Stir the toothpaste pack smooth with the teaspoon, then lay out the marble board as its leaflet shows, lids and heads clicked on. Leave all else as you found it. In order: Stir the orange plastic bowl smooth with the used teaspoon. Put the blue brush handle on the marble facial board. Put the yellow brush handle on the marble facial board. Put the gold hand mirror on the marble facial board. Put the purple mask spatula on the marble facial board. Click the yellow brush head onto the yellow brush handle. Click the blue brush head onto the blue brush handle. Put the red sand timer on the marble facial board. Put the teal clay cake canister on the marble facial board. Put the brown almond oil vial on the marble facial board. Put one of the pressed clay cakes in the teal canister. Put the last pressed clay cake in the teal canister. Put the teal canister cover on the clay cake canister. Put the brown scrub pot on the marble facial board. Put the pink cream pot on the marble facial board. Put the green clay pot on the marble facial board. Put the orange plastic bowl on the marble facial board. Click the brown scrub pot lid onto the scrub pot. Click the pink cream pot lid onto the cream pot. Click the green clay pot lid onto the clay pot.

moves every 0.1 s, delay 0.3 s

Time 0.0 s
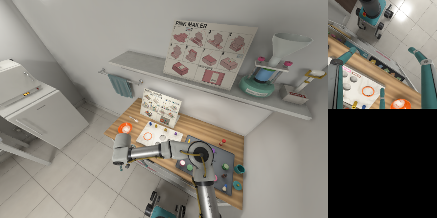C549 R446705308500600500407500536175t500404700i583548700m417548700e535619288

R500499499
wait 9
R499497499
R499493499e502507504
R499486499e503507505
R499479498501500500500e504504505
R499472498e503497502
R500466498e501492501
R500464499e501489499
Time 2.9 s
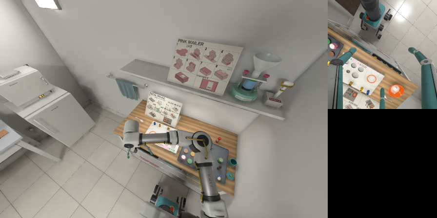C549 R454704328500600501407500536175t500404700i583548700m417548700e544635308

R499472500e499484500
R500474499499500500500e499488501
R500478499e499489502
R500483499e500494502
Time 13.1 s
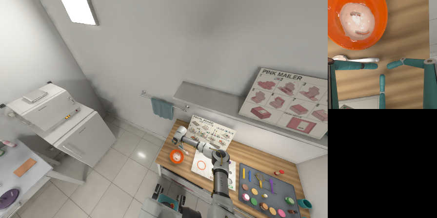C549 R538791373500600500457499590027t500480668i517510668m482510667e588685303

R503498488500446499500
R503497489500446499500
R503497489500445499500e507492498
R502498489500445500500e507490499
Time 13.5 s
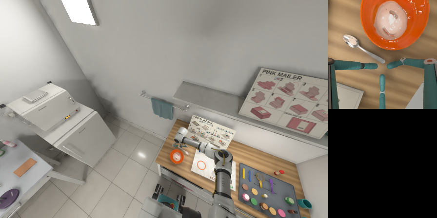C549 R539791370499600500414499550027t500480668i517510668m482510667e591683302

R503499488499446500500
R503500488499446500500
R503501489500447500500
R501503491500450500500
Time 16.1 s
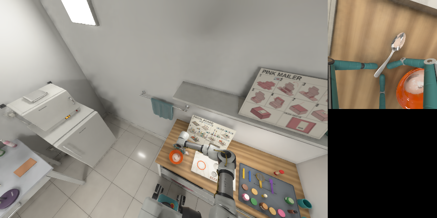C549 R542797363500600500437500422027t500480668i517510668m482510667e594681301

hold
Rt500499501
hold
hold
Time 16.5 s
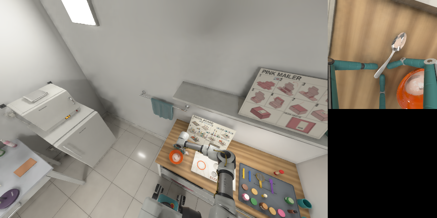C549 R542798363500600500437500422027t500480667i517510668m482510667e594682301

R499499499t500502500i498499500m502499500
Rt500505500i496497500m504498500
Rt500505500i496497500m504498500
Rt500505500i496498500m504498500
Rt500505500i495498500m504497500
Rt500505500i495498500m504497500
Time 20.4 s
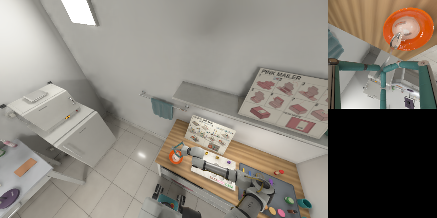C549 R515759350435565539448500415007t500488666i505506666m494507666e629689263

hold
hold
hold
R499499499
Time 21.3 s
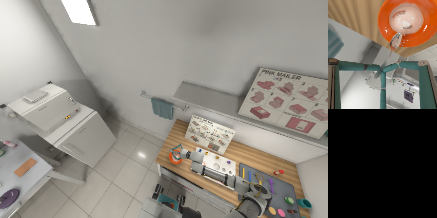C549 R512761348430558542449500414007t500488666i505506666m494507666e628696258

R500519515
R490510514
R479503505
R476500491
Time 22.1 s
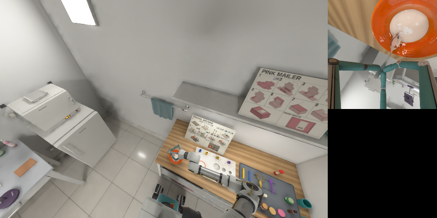C549 R508772349430558542449500414007t500488666i505506666m494507666e623703261

R527499500
R521499516
R510499527
R493499527
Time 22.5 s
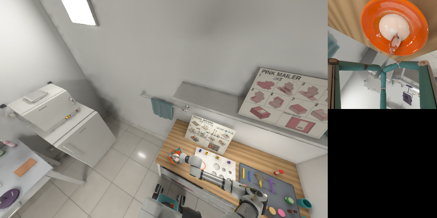C549 R511772343430558542449500414007t500488666i505506666m494507666e626705254

R479499520
R471499505
R471499490
R481499477
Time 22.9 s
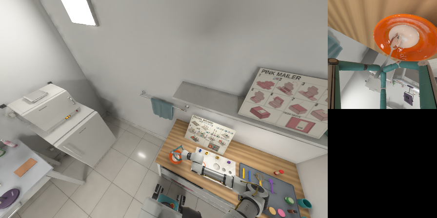C549 R514772350430558542449500414007t500488666i505506666m494507666e627698259

R496499471
R512499475
R525499485
R526499500
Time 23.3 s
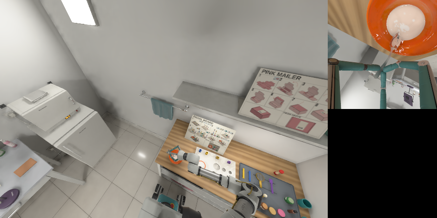C549 R507772347430558542449500414007t500488666i505506666m494507666e623704260

R522500516
R509499526
R493499528
R479499520
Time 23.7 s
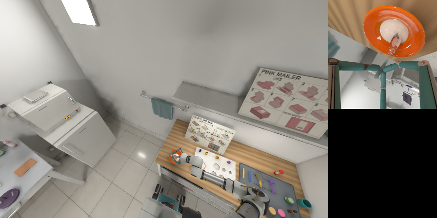C549 R513772344430558542449500414007t500488666i505506666m494507666e627702254

R470499506
R472499490
R482499476
R496498471
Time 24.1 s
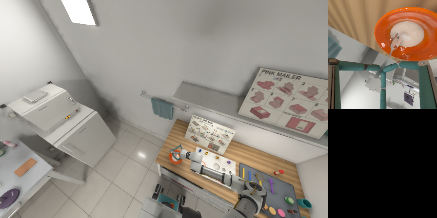C549 R512772351430558542449500414007t500488666i505506666m494507666e625699261

R513498474
R523499486
R527500501e515477494
R521500516e508476509
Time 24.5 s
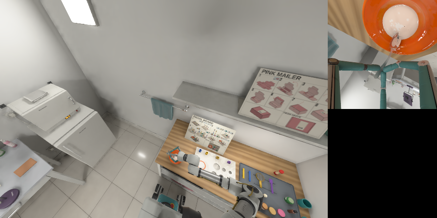C549 R507772345430558542449500414007t500488666i505506666m494507666e624705258

R510499527e500481521
R493499527e492492525
R479499520e486506521
R471499505e486517510
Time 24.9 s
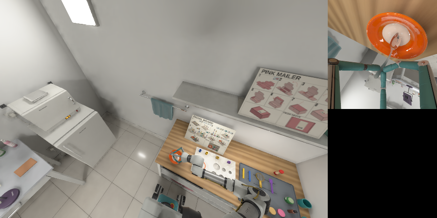C549 R515772346430558542449500414007t500488666i505506666m494507666e628701255

R471499489e490523496
R481499477e498520483
R496499471e506511475
R512499475e514497474
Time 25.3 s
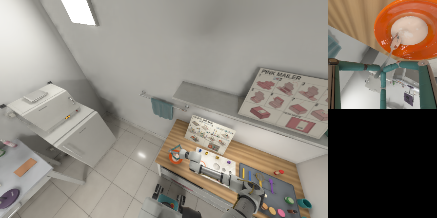C549 R510772351430558542449500414007t500488666i505506666m494507666e624701261

R525499486e518484481
R527498501e515476495
R522499517e509473511
R509499525e500480521
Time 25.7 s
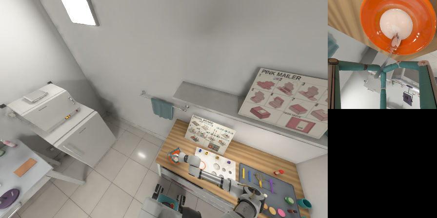C549 R509772343430558542449500414007t500488666i505506666m494507666e625706256

R492499527e492491526
R479499520e487505521
R470499506e485517511
R473499490e490522496
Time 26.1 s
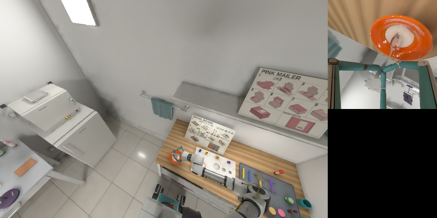C549 R515772348430558542449500414007t500488666i505506666m494507666e627699257

R481499476e498521482
R496499471e507511475
R513499474e514498474
R523499486e517484482
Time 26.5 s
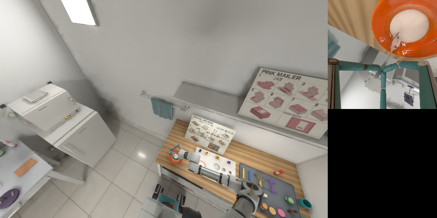C549 R508772349430558542449500414007t500488666i505506666m494507666e623703261

R527499501e515475495
R521499516e508474511
R510499527e500479522
R499499526e495487524
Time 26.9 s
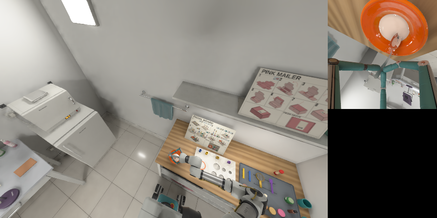C549 R511772343430558542449500414007t500488666i505506666m494507666e626705254

R496499518e495493517
R496499508e498495509
Re500497502
hold
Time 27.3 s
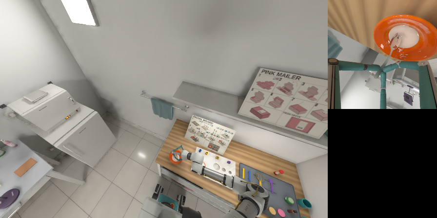C549 R515772350430558542449500414007t500488666i505506666m494507666e627698259

hold
hold
hold
R486498499
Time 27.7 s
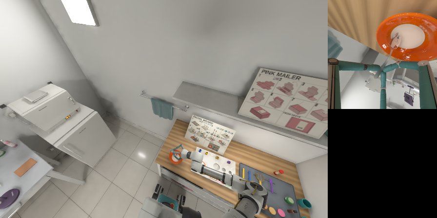C549 R515772351430558542449500414007t500488666i505506666m494507666e626698261

R475496498
R469497489
R473497480
R488499472
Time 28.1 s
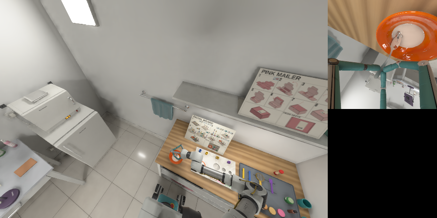C549 R513772351430558542449500414007t500488666i505506666m494507666e626698261

R504498471
R519499480
R527499492
R525499509
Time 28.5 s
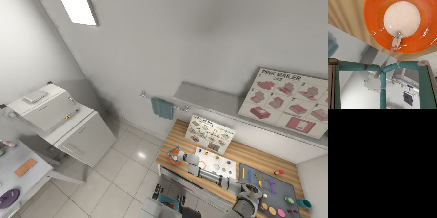C549 R506772345430558542449500414007t500488666i505506666m494507666e623706259

R517499522500499500500
R501499528
R487498526
R485494511
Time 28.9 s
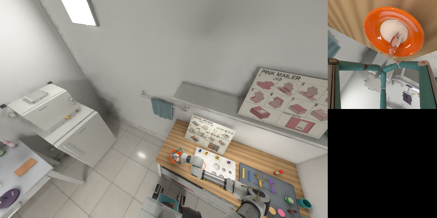C549 R514771344430558542449500414007t500488666i505506666m494507666e627702254

R488487496
R494475487
R496465485
R498464491499501498500e510486494
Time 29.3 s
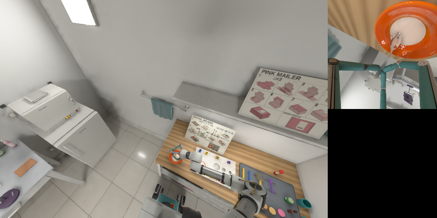C549 R512771350430558541449500414007t500488666i505506666m494507666e626699261

R502470498497501495500e507480504
R515480510491502488500e504465520
R529489520486504481500e500449534
R540499528481505475500
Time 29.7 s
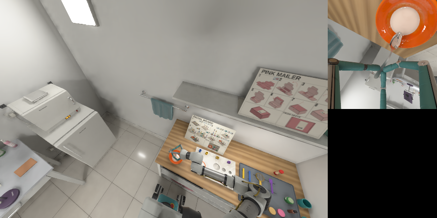C549 R511761347431559542449500414007t500488666i505506666m494507666e628697259

R544509531479506471500
R542522529478506469500
R536535526477506468500
R528546522477507468500
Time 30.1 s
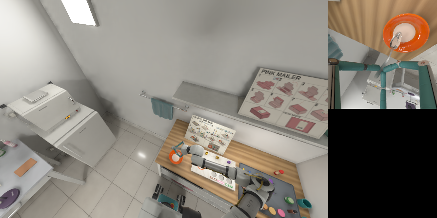C549 R521760353445576534445498416007t500488666i505506666m494507666e628685267

R521553520477507468500
R516555517478507469500
R513553515480506471500
R508544510485505477500
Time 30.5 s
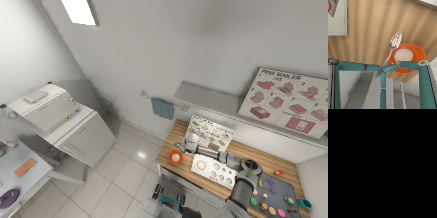C549 R534773360476596516439497421007t500488666i505506666m494507666e616673285

R504532506490503484500e450515525
R501518502495502491500
hold
hold
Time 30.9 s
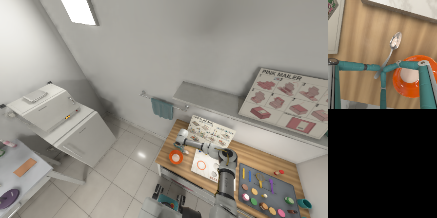C549 R541789362505600495434499425007t500488666i505506666m494507666e595677301

R499500499500500499500
hold
hold
R500502499
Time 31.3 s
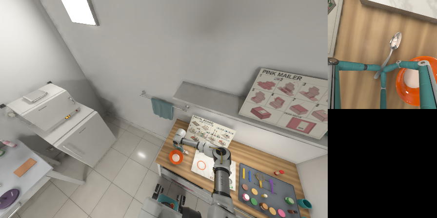C549 R542793362510599492433501426007t500488666i505506666m494507666e588679305

R500505498
R500508498
R500509499
R500508500
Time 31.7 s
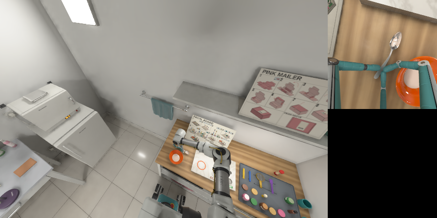C549 R542793362510599492433501426007t500488666i505506666m494507666e587679305

R499506500501501500500
hold
Rt500505498
R499499499500500500500t500502499i502498499m499497499
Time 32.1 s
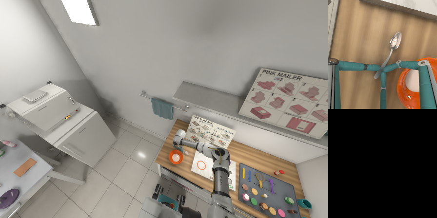C549 R543796362510599492433501426007t500488666i505506666m494507666e587681305

Rt500496500i508502501m493501500
Rt500493501i512504502m489503501
R499497499t500493501i511504502m489504502
R499493499m494503501
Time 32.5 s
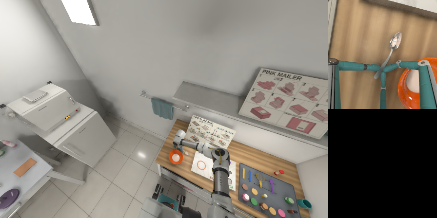C549 R542797362510599492432501426007t500487667i506506666m494507666e587682304

R500485498i502501500
R505473496
R511461494
R518454491e528469491
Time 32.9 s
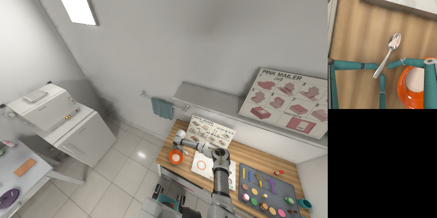C549 R542796362510599492432501426028t500479668i518510668m482510668e587681304

R521453488e529468489
R520461489e525473489
R515472491
R508484494
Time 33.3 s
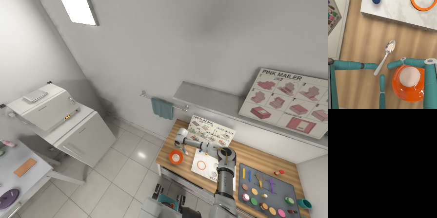C549 R546785360510599493432501426028t500479668i518510667m482511668e593675303

R503492497
hold
hold
hold
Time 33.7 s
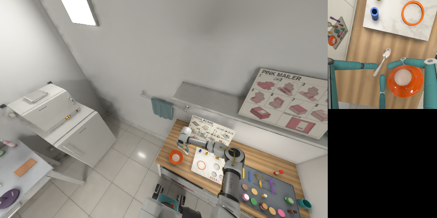C549 R551777358510599493432501426028t500479668i518510667m482511668e600668300

Ri500500501m500500501
Rt500491510i507504510m493504510
Rt500467526i527516526m474515526
Rt500442530i549529530m451528530
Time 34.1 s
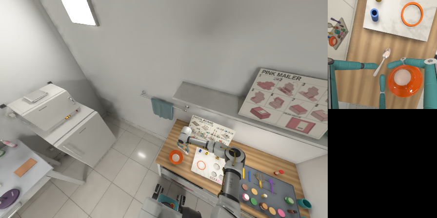C549 R551776358510599492432501426028t500479668i518510667m482511668e600668300

Rt500444519i554531519m446531519
hold
Rt500483499i515509499m485509499
hold
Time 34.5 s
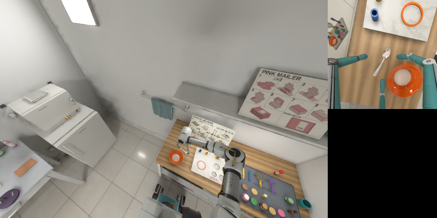C549 R551776358510599492432501426124t500430699i559534699m442534699e600668300

hold
Rt500499500
Re504514496
Re507529492
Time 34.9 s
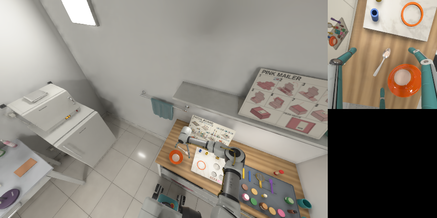C549 R551776358510599492432501426175t500404699i583548700m417548700e600668300

Re508541488
Re507545486
Re503547486
Re500547486
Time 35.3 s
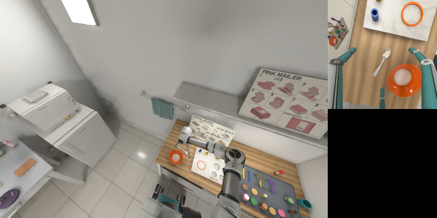C549 R551776358510599492432501426175t500404699i583548700m417548700e601670299

Re498541488
hold
hold
hold
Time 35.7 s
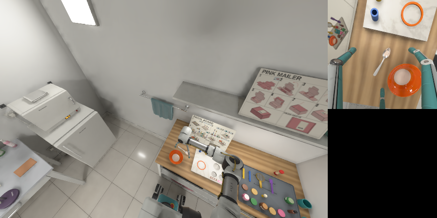C549 R551776358510599492432501426175t500404699i583548700m417548700e602685295

hold
hold
R502493498500505500500t500506500i495497500m505497500
R507487496500512499500t500511500i491494500m509494500
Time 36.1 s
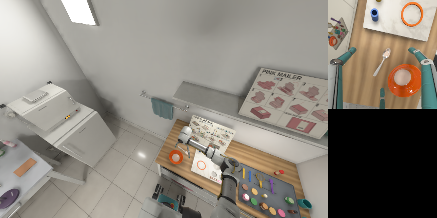C549 R551776358510599492432501426175t500404699i583548700m417548700e602691293

R520480492501524498500t500512500i490494500m510494500
R533477486501534497500t500512500i490494500m509495500
R546481480501543497500t500512500i490495500m510495500
R555487476501549496500t500511500i490495500m509495500
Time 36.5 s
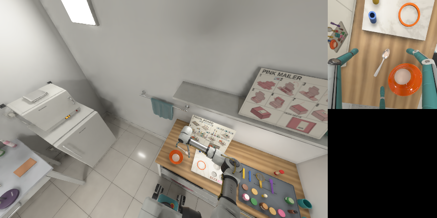C549 R553774357510599492427501431161t500413700i576544700m424543700e602690292

R560494474500551496500t500511500i490494500m509494500
R562497474500552496500t500512500i490494500m509494500
R562498474501553496500t500512500i490494500m510494500
R563499473501553496500t500512500i490494500m510495500
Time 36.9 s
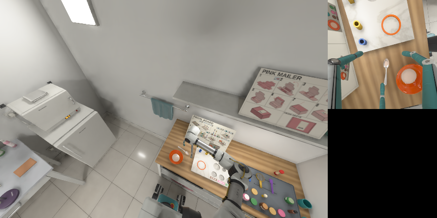C549 R567768351509599489405505470133t500428700i563537700m436537700e611689285

R563498473501553495500t500512500i490494500m510495500e530496458
R563499473500553496500t500512500i490494500m510494500
R562498473500553495500t500512500i490494500m510494500
R562498473501552496500t500512500i490494500m510494500
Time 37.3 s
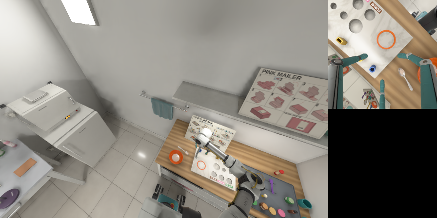C549 R586768343505599486404509527102t500444700i550529700m449530700e622690273

R562498473501552495500t500512500i490494500m510494500
R563499473501552496500t500512500i490494500m511494500
R563499473501553496500t500512500i489494500m511494500
R562499472501553496500t500513500i489494500m511494500
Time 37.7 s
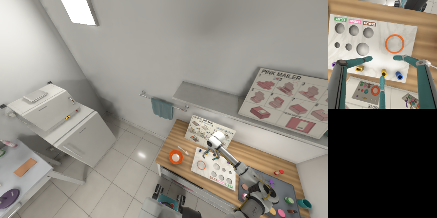C549 R606768335501599485434512574072t500460700i537522700m461522700e630689260

R562498472501553495500t500506500i489494500m511494500e514490463
R562498472501552495500t500504500i495497500m505497500e512489465
R562498472501552495500i496498500m505497500e510490467
R562498472501552496500t500506498i495497498m505497498e508492468
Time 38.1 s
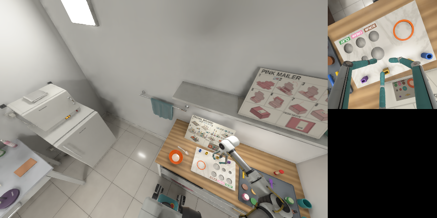C549 R625768327496599487486513598040t500476700i524514700m475515700e635687247

R562498471501553496500t500501500i499499500m502499500e507492471
R562498472501553496500e506491475
R562498472501553495500
R561498472501552495500
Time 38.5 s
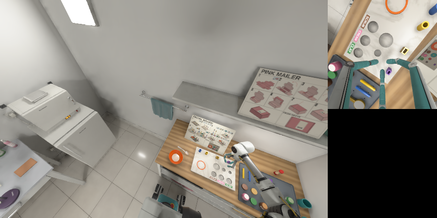C549 R645768319494599490542511590026t500481699i517510699m482510699e639684236

R561498472501552495500
R561499472501552496500
R560503472501553496500
R558510473501552495500
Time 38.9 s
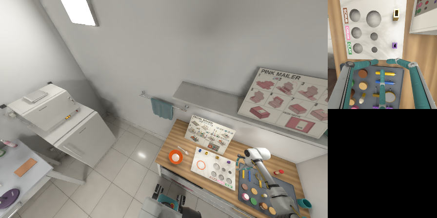C549 R664768311494600494584508553030t500479700i518511700m481511700e640681228

R549522477501551495500
R539533482501548495500
R524534488501538496500
R513529493501527497500
